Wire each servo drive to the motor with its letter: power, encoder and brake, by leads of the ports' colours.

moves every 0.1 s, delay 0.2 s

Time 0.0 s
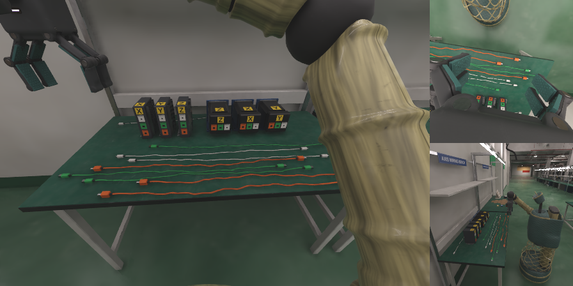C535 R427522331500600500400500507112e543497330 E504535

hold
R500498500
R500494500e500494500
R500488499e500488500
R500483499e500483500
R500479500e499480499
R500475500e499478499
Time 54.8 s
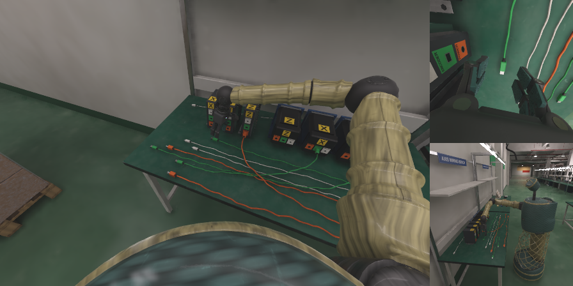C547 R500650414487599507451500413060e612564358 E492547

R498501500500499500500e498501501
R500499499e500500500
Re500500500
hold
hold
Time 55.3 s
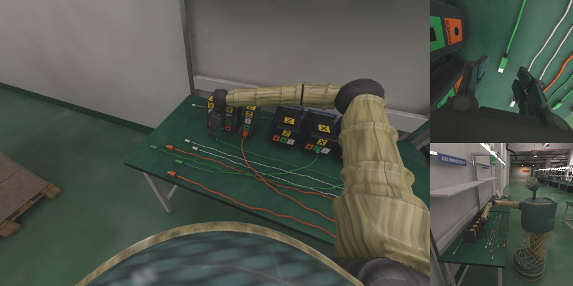C547 R497653415486599506458500409060e610565359 E492547

R506504496501500500470
R512509493
R513513493500501500500
R510516495e509509496
R506517496e505510498
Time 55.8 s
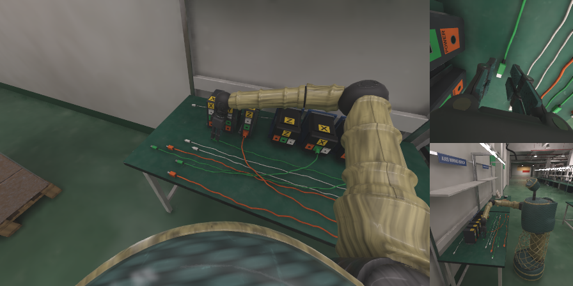C546 R501657413486599507457500410030e613566358 E492547

R504516497e503509499
R502511498
R501506500
hold
hold
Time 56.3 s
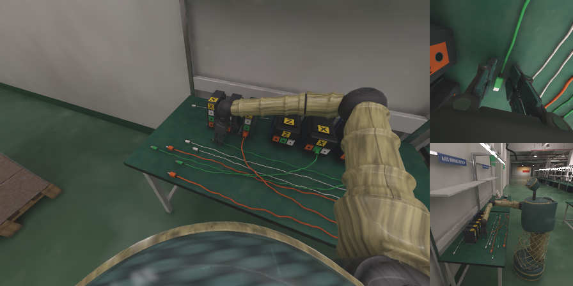C546 R503664412486599507457500410030e614571357 E492547

R500504500500500500490
R500504500500500500490
R500504500500500500490
R500503500500500500490
R500503500500500501490
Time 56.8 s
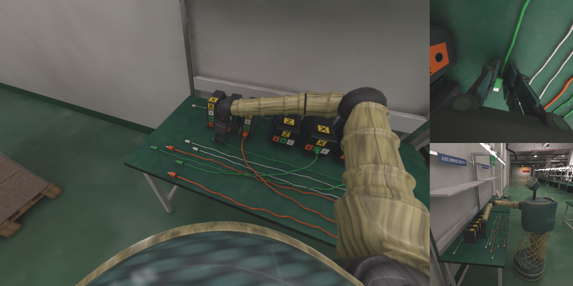C546 R504664412486599506457500410019e614571357 E492547

R499503499501500501492
R499503499500500500492
R499503500500500500492
hold
R500503500
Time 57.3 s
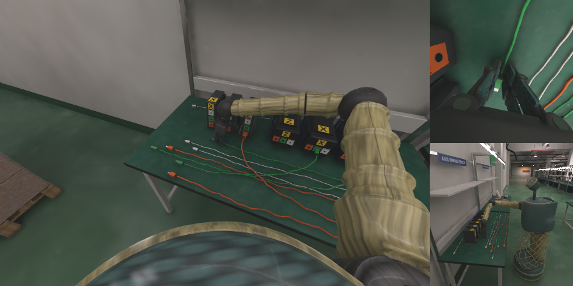C546 R504664412486599507457500410014e614571357 E492547

hold
R502497498
R505487496
R508476495500506500500e511490493
R509472495500517500500e512488492
R510476494500525500500e509486493
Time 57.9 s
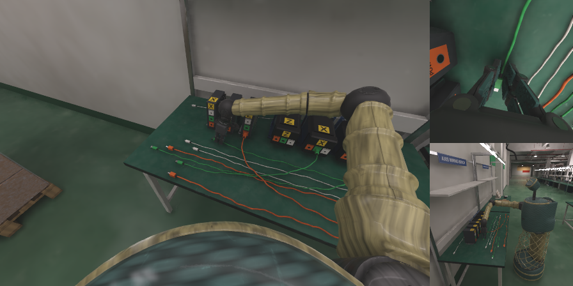C547 R505661411486599507456500410014e618568355 E492547

R510479495500528500500e509486493
R510482494499530500500e507488494
R511482493499531500500e507489494
R512484493500531499500e508491494
R513485492500530499500
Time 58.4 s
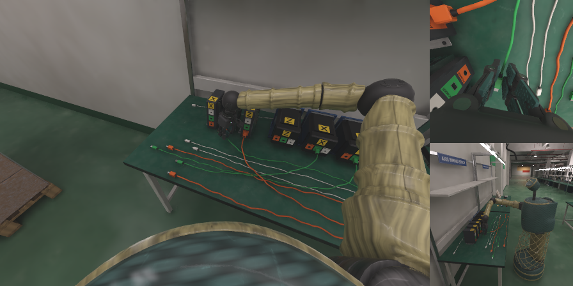C547 R511648408491599513418500443014e623560351 E492547

R514487491499530500500
R515488491500531500500e508493493
R517490490500531500500e508496493
R517492489499531500500e508495493
R520493490499528500500e511496491
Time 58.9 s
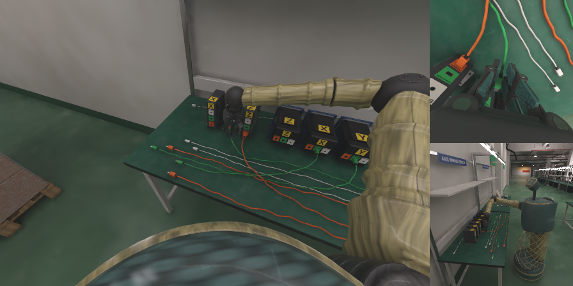C546 R519640403500599516400500498014e628556347 E492547

R524495491500522499500e515498488
R525501495500514499500e515500488
R523508502e513505490
R516513509500501500500e509507494
R510515512e503508499
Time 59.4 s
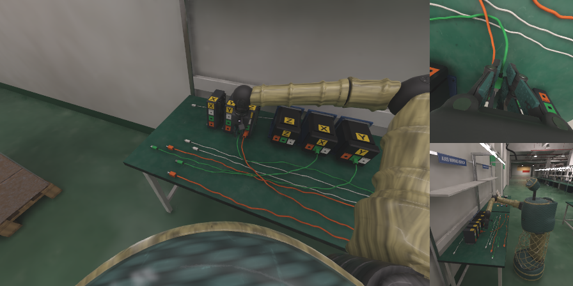C546 R532639399506599515407500538014e635556341 E492547

R506511511
R503504508
R501500506
R501499504
R500499503
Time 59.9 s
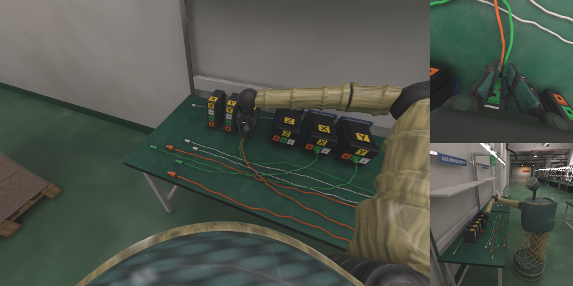C547 R536644404506599514408500538014e636558341 E492547

R500499501
hold
hold
hold
hold
hold
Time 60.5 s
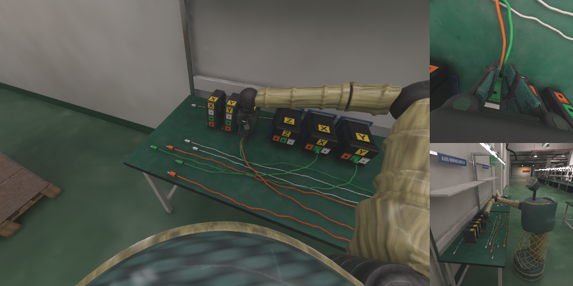C547 R537644405506599515407500538014e636558341 E492547

R499500500
hold
hold
R499499499
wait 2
R501500501
R502500501
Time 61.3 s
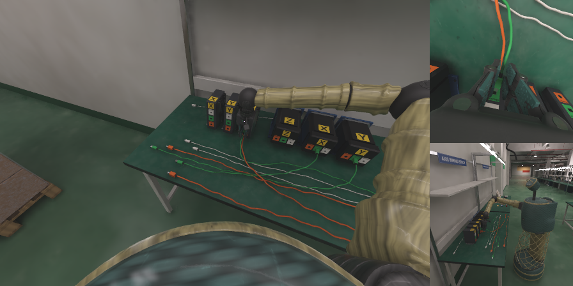C547 R536644405506599515407500538014e636558341 E492547

R502499503
R502499504
R502500505
R502500505
R502499505
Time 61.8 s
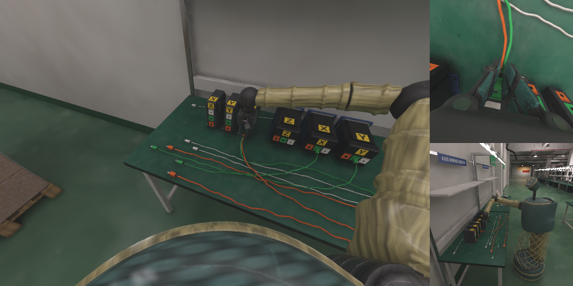C547 R538644407506599515407500538014e636557341 E492547

R502499505
R502499506
R503499507
R503499507
R503499509
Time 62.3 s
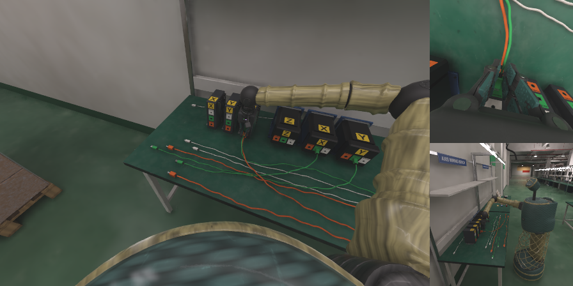C546 R539644409506599514407500538014e636557342 E492547

R504500511e501503500
R505500512
R505500511
R500500501501500500500
hold
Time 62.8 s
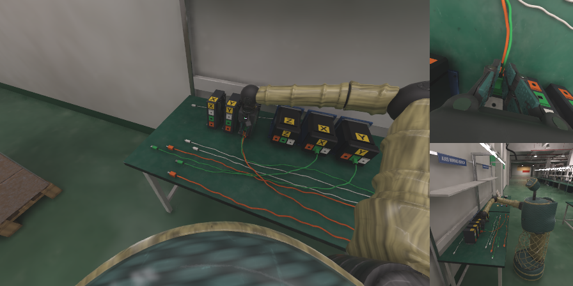C546 R539644411505599512407500537015e635559343 E492547

hold
hold
hold
hold
R500500500502500499500
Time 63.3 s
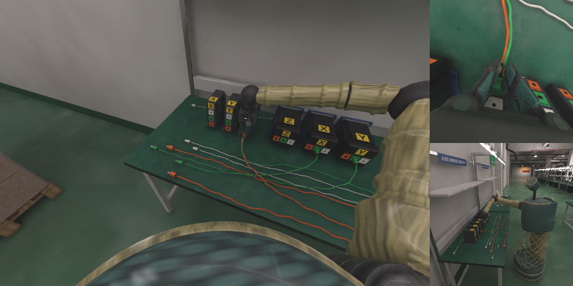C546 R539644410505599513407500538014e636558342 E492547

R499500499
hold
hold
R499499499500501500510
hold
R500499500
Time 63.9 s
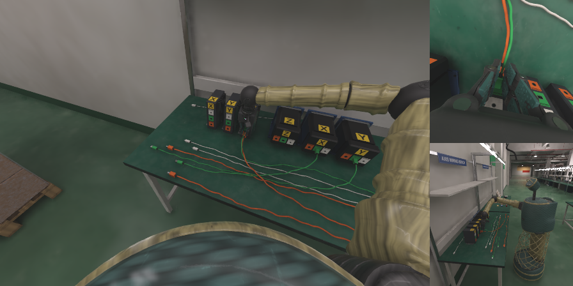C547 R539644410506599514407500538014e635558341 E492547

hold
hold
hold
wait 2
R497491493
R493482486
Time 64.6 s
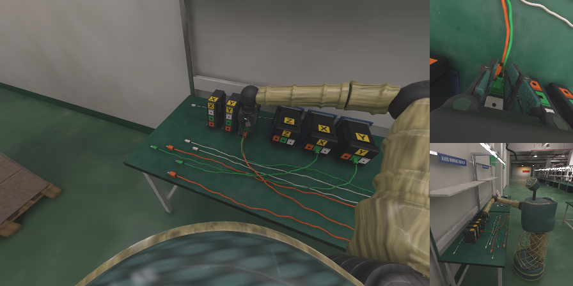C547 R539644410506599514408500538025e635558341 E492547

R485478483500499500500
R477479482500497500535e493492504
R468484485499489500500e488494509
R462490489498480500500e482496514
R458496493497474500500e476497518
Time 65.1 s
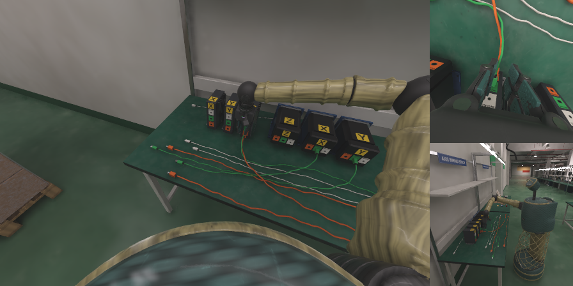C546 R531635403505599515406500534031e633553343 E492547

R457500496497472500500e474499519
R457502497497471500500e473502519
R458503498497471500500e471502519
R458505498497471500500e469503519
R458506499498471500500e469504518
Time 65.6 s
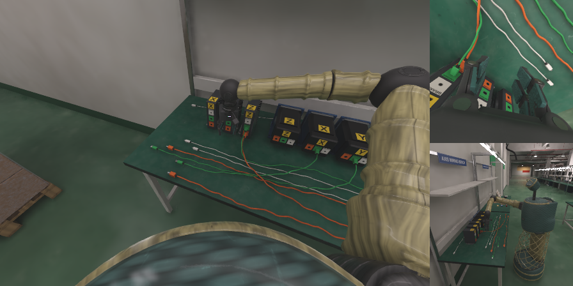C546 R508634399499599511401501484060e618553353 E492547

R458510498498471500500e467507518
R460513498498472499500e467509517
R462518498498472499500e467512516
R465523498499471499500e466514515
R469527498499472498500e469515513
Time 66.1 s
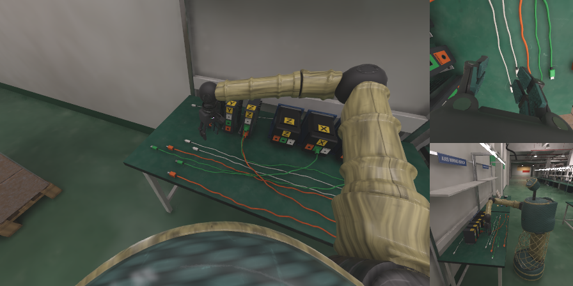C547 R486639399496600504425500434060e599557363 E492547

R472528499499476499500e471516511
R478524499500485500500e477514508
R486517499500493500500e485510505
R494508499e494504502
Re500500500
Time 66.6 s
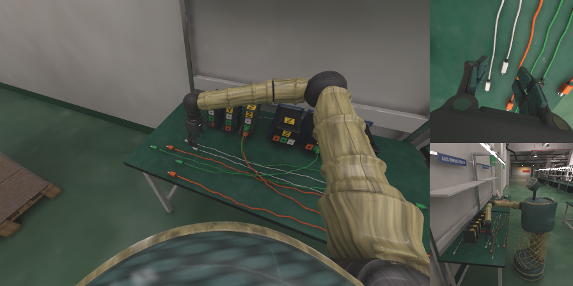C547 R471653398498600501458500409060e584564369 E492547

hold
R500499500
hold
hold
R505504496500500500467
R510509492
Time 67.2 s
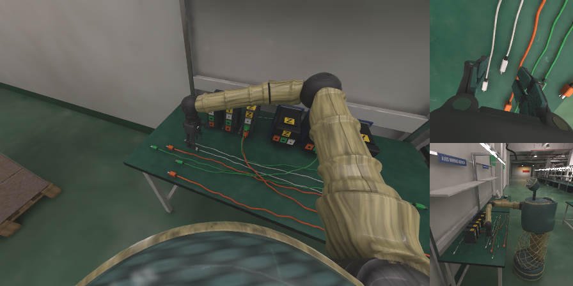C547 R470654398497600501459500409060e584564369 E492547

R511514492e510509498
R509516493e509510498
R506517495e505507499
R503515498e502508500
R501510499
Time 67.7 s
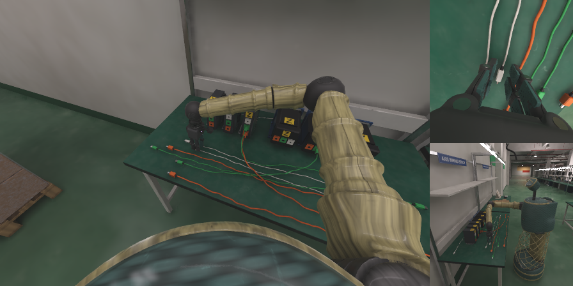C547 R474660394497600501459500409027e588567368 E492547

R500507499
R500503500
hold
R500503500501500500490
R500503500501500500490
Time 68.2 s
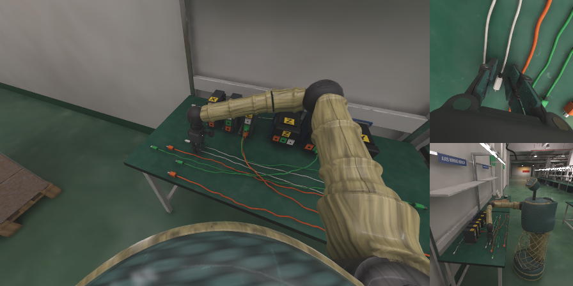C546 R475665394498600501459500409027e588570368 E492547

R500503500500500500473
hold
hold
hold
hold
